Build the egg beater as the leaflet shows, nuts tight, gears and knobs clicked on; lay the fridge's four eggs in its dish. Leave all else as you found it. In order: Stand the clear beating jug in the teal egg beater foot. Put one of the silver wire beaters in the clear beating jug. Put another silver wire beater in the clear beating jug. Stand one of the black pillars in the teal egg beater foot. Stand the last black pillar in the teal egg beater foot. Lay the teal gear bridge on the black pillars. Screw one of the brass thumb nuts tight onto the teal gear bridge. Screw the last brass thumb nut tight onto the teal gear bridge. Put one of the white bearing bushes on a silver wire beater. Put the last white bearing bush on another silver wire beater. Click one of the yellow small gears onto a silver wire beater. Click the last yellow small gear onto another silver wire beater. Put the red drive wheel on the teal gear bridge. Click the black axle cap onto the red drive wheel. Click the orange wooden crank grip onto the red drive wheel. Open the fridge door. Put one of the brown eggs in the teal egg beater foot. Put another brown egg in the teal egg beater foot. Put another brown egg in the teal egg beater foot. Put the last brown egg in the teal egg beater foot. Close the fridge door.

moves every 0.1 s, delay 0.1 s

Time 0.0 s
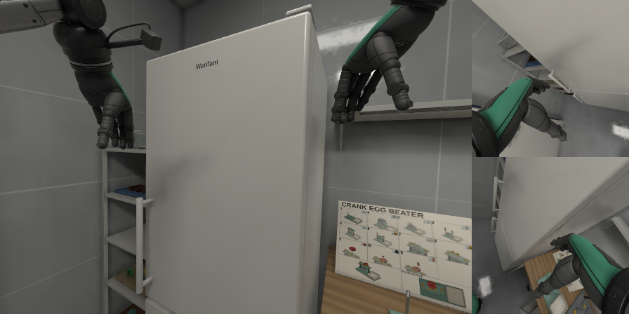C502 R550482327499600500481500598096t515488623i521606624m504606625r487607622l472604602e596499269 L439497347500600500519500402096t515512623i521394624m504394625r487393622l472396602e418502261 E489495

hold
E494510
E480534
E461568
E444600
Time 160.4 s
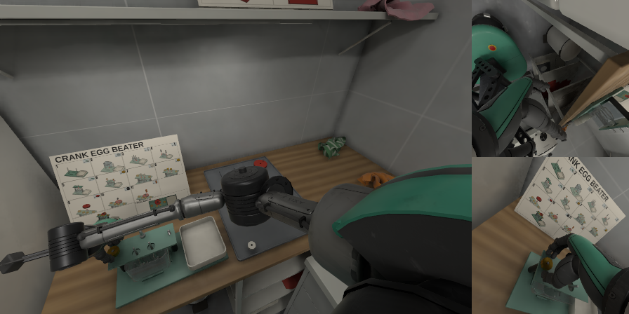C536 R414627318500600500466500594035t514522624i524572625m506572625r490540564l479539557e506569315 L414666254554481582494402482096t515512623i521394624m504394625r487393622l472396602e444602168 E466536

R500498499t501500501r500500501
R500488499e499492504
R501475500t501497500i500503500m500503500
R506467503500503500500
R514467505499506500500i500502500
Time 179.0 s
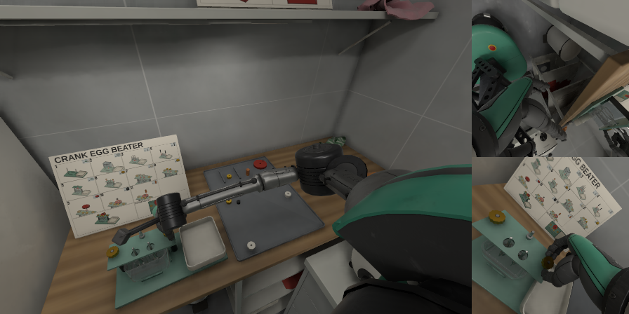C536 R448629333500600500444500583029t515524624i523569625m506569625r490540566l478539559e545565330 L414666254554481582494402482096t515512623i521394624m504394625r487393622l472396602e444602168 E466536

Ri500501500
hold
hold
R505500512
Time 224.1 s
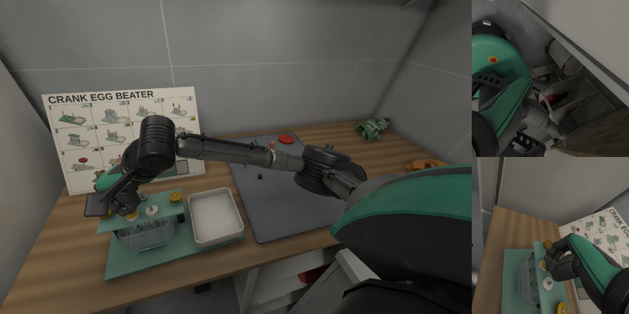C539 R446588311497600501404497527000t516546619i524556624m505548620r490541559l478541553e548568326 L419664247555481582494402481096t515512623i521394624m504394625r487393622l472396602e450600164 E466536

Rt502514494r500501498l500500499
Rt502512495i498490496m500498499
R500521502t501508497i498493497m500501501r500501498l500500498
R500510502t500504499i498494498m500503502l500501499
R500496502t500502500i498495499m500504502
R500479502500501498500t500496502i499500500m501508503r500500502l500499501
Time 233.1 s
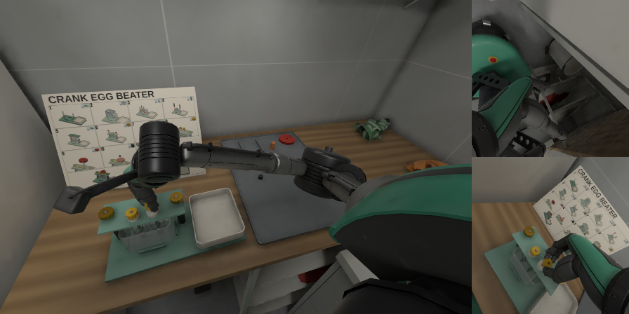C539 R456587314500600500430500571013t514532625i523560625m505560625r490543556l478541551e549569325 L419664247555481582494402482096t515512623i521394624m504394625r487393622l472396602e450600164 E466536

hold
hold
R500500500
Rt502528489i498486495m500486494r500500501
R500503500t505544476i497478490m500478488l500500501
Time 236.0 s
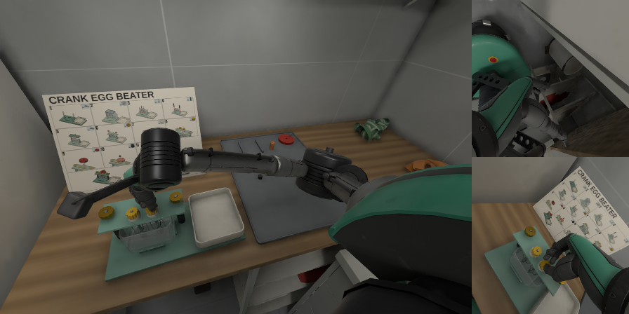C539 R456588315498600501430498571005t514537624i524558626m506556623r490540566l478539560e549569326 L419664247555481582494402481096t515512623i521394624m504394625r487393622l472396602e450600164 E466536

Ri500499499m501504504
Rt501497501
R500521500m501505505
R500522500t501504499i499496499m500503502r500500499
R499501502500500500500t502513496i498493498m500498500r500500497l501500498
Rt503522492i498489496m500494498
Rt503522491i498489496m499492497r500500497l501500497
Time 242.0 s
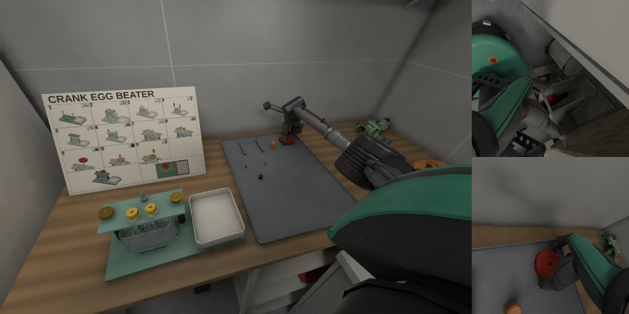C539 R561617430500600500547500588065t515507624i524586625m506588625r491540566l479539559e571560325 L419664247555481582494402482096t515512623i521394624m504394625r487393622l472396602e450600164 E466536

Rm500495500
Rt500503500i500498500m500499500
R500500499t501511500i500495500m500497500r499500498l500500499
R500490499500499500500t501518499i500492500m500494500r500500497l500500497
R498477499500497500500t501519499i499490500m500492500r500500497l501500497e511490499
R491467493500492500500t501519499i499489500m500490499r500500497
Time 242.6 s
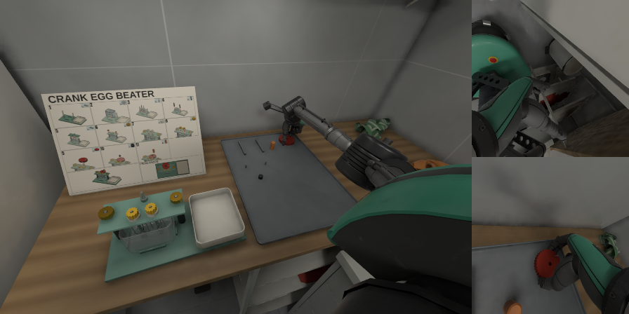C540 R561616429500600500546500589062t515509624i524585625m506587625r490540564l478540558e571560324 L419664247555481582494402482096t515512623i521394624m504394625r487393622l472396602e450600163 E466536

R483466485500486500500t501518498r500500497l501501498
R471475475499483500500r500500497l500500498
R462484468499482500500r500500497l500500498
R457489464499482500500r500500497l500500498
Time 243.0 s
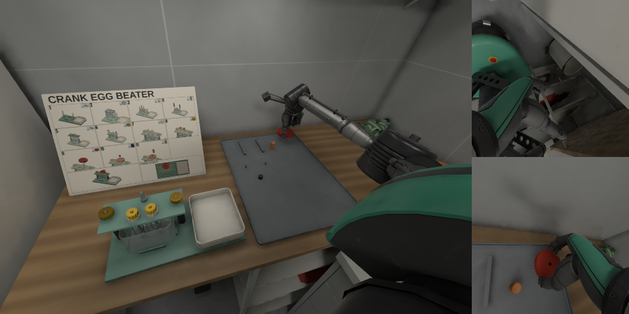C539 R555604424500600500531499595061t515509624i524584626m506586625r490540561l479540555e581556321 L419664247555481582494402482096t515512623i521394624m504394625r487393622l472396602e450600164 E466536

R457490464500482501500
R457490464499483501500r500501498l500501498
R457490464499483501500
R456489464499482500500
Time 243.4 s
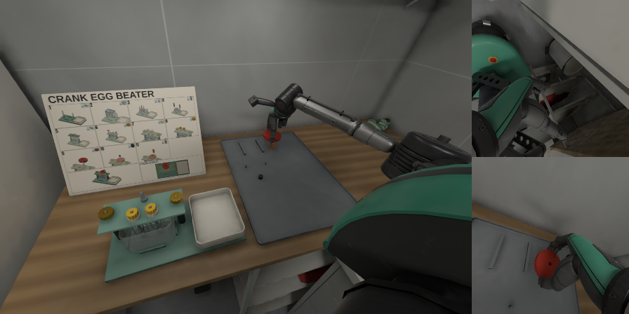C540 R539600411500600501509499600061t515509624i524584626m506586625r491540558l479540553e589553317 L419664247555481582494402482096t515512623i521394624m504394625r487393622l472396602e450600164 E466536

R457490464500482500500r499501499l500501499e505494498
R456490464500482501500
R457490464499482501500
R457490464499483500500r500502499
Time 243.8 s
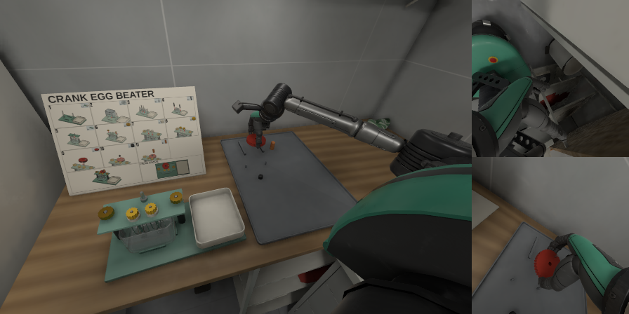C540 R519596394501600501481499598061t515509624i524584626m506586625r490541556l478542551e591551316 L419664247555481582494402482096t515512623i521394624m504394625r487393622l472396602e450600163 E466536

R457489464499483500500
R457490464499482501500
R457490465500482501500
R458490465500483500500
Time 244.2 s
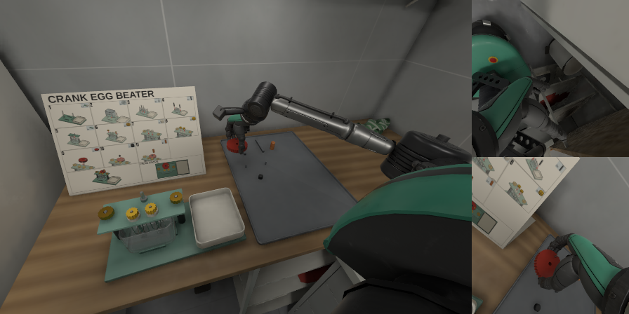C540 R502592378500600500457500590061t515509624i524584626m506586625r490543556l478542551e588554317 L419664247555481582494402482096t515512623i521394624m504394625r487393622l472396602e450600163 E466536

R457490465499483500500
R457490464499483500500e478508510
R457490464500482501500
R458490465500483501500
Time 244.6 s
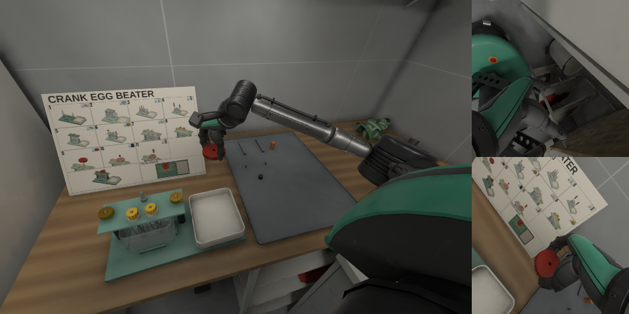C540 R486588365501600500438500579061t515509624i524584626m506586625r490543556l478542551e579558321 L419664247555481582494402482096t515512623i521394624m504394625r487393622l472396602e450600163 E466536

R458491464499483500500
R458490464499483500500
R457490465500482500500
R457490465500483501500
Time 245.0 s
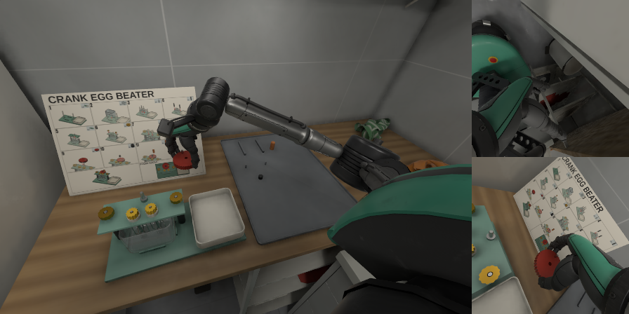C539 R466584348501600500419501558061t515509624i524584626m506586625r490543556l478542551e566562325 L419664247555481582494402482096t515512623i521394624m504394625r487393622l472396602e450600164 E466536

R459490465500483501500
R463491468500484500500
R468494473500486500500
R479503483500491501500
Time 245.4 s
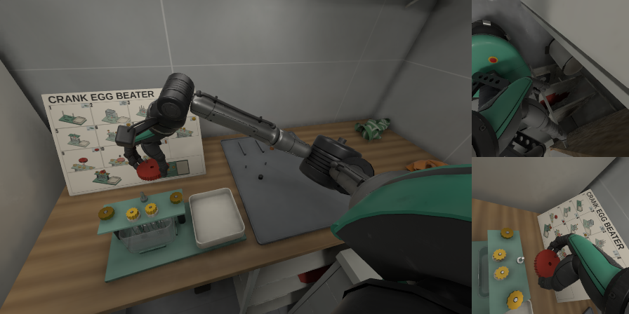C539 R449580334501600501407500537061t515509624i524584626m506586625r490543556l478542551e551564327 L419664247555481582494402482096t515512623i521394624m504394625r487393622l472396602e450600164 E466536

R491510492500495501500e496502499
R498509498
R501503500500499500500
hold
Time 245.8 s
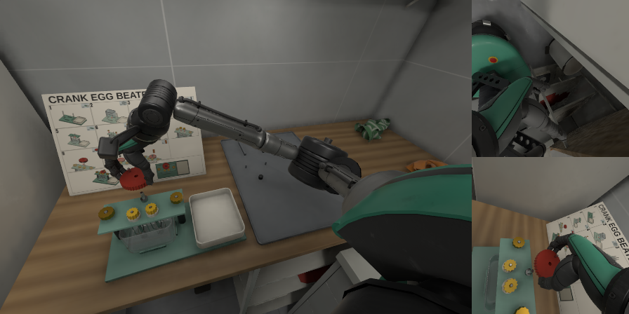C539 R443582329500600501404500528061t515509624i524584626m506586625r490543556l478542551e546564327 L419664247554481582494402482096t515512623i521394624m504394625r487393622l472396602e450600164 E466536

R500499500
hold
hold
hold
R504501492501500501500
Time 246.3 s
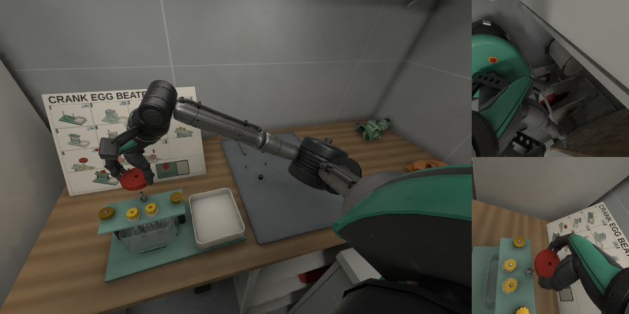C539 R444582329500600501404500527061t515509624i524584626m506586625r490543556l478542551e546564327 L419664247555481582494402482096t515512623i521394624m504394625r487393622l472396602e450600164 E466536

R508502485501500502500
R510503482502500503500
R509502485
R506501489501500501500
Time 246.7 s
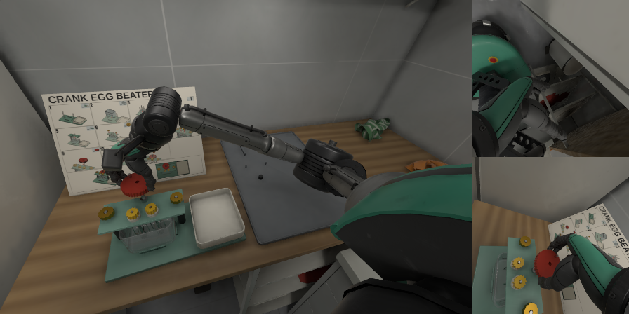C539 R445583326498600502404498527061t515509624i524584626m506586625r490543556l478542551e550566326 L419664247555481582494402482096t515512623i521394624m504394625r487393622l472396602e450600164 E466536

R503501494501500501500
R501503498
R500505501
R500505501
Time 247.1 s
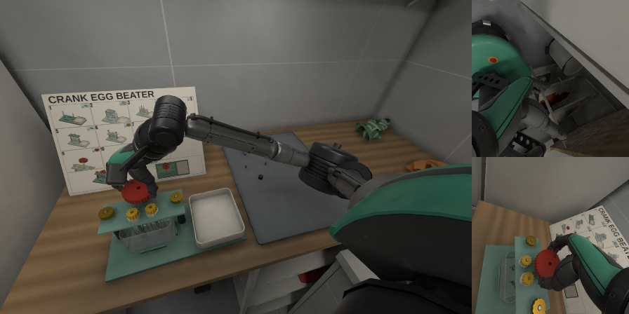C539 R448584322496600504404495527061t515509624i524584626m506586625r490543556l478542551e552567326 L419664247555481582494402482096t515512623i521394624m504394625r487393622l472396602e450600164 E466536

R500504501
hold
hold
R499503501
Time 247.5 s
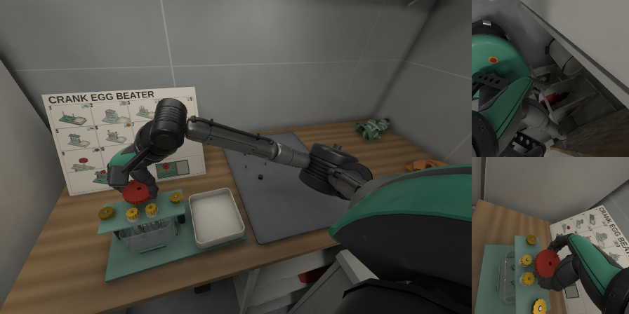C539 R447585322496600504404495527061t515509624i524584626m506586625r490543556l478542551e552567326 L419664247555481582494402482096t515512623i521394624m504394625r487393622l472396602e450600164 E466536

hold
R499503500
R499503499
R500503499
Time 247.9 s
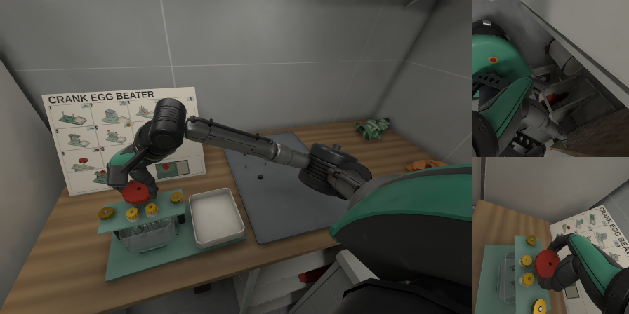C539 R447585322496600504404495527061t515508624i524584626m506585625r490543556l478542551e552567326 L419664247555481582494402482096t515512623i521394624m504394625r487393622l472396602e450600164 E466536

R501503499t502520499m500492499
R502503499
R502503500
R502503501
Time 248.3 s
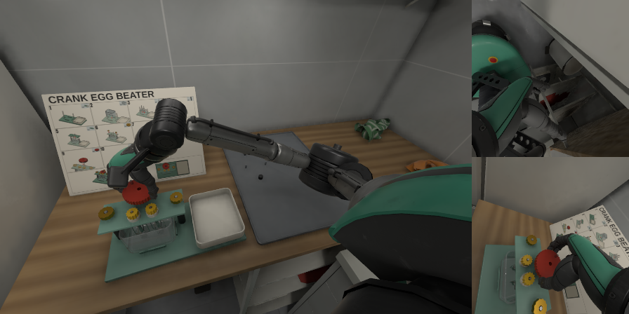C539 R448585322496600504404495527061t515509624i524584626m506586625r490543556l478542551e552567326 L419664247555481582494402482096t515512623i521394624m504394625r487393622l472396602e450600164 E466536

R501503502
hold
R499503502
hold
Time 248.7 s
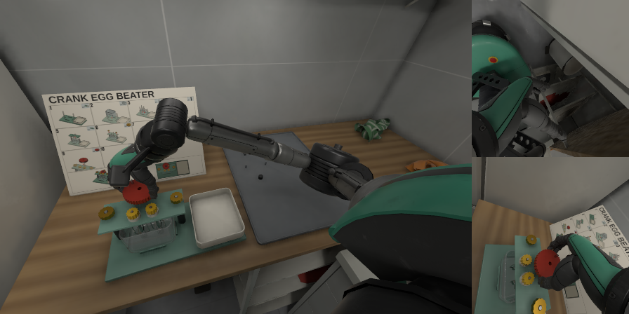C539 R448585322496600504404495527061t516509625i524584626m506586625r490543556l478542551e553567326 L419664247555481582494402482096t515512623i521394624m504394625r487393622l472396602e450600164 E466536

R498503501
R498503500
R499503499
R500503499
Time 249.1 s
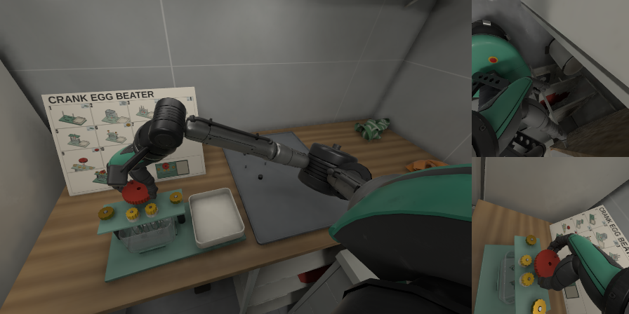C539 R447585322496600504404495527061t516508625i524584626m506586625r490543556l478542551e552567326 L419664247555481582494402482096t515512623i521394624m504394625r487393622l472396602e450600164 E466536

R501503500
hold
hold
R499503501
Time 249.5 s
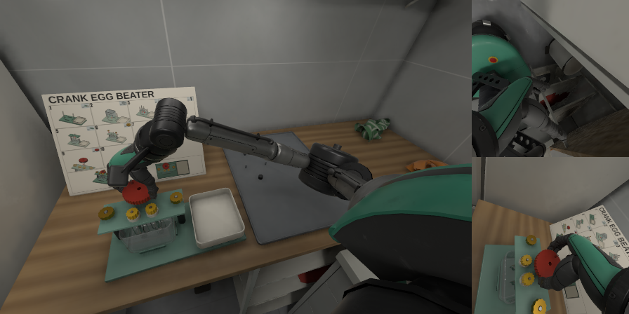C539 R447585322496600504404495527061t516509625i524584626m506586625r490543556l478542551e552567326 L419664247555481582494402482096t515512623i521394624m504394625r487393622l472396602e450600164 E466536

R498503502
R498503500
R498503498
R500503497
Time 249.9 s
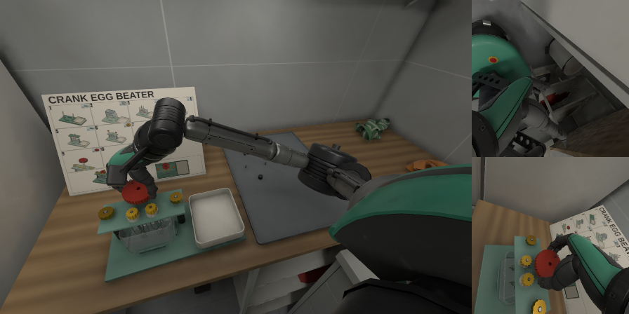C539 R447585322496600504404495527061t516508625i524584626m506586625r490543556l478542551e551567326 L419664247555481582494402482096t515512623i521394624m504394625r487393622l472396602e450600164 E466536

R502503497
R503503499
R504503501
R504503503
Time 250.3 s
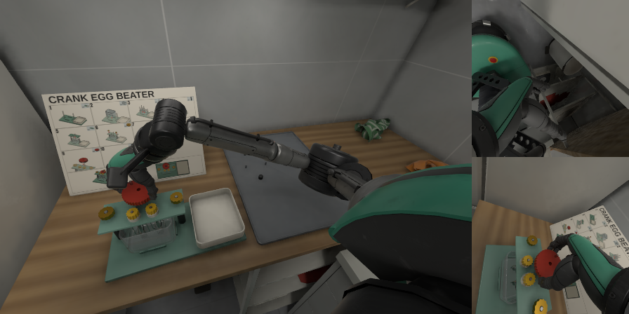C539 R447585321496600504404495527061t515509625i524584626m506586625r490543556l478542551e552567326 L419664247555481582494402482096t515512623i521394624m504394625r487393622l472396602e450600164 E466536

R502503504
R499501504
R497500503
R496499502t498519498i498490499
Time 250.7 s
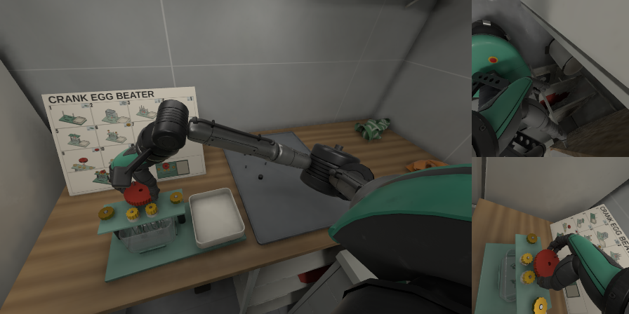C539 R448586322496600504404495527061t518508625i524584626m506585625r490543556l478542551e553568326 L419664247555481582494402482096t515512623i521394624m504394625r487393622l472396602e450600164 E466536

R496499501
R496499499
R497499498
R499499499t498521498i499493500m501495499
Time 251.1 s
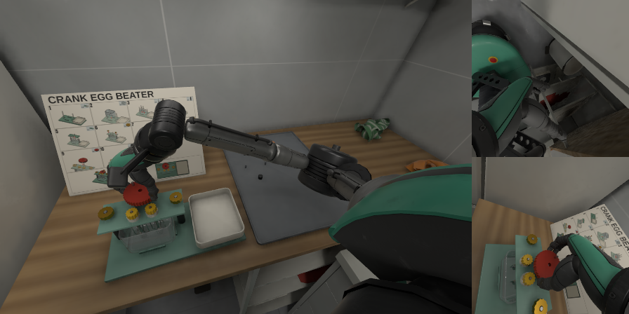C539 R447586322496600504404496527061t516506625i523582625m506584625r490543556l478542551e552568325 L419664247555481582494402482096t515512623i521394624m504394625r487393622l472396602e450600164 E466536

R501499501
hold
hold
hold
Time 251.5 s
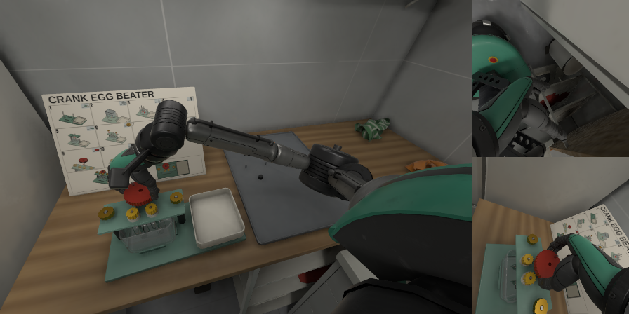C539 R448586322496600504404495527062t515508624i523583626m507585625r490543556l478542551e552568325 L419664247555481582494402482096t515512623i521394624m504394625r487393622l472396602e450600164 E466536

R499503501
R499506501t501520498i499491499m500493499
R499509501
R499509501t501515499i499494499m500495499
